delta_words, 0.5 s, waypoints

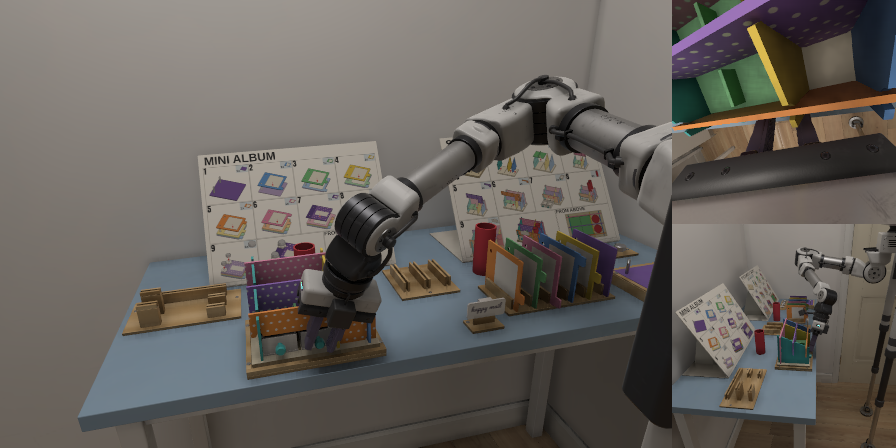R -42 401 565, -33 92 20, 94 30 17, 24. Base. Camera 443, -2 34 94, 100 5 0

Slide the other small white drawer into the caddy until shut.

R right 12 up 88 near 5 tipaway 0 open 1 B500500500
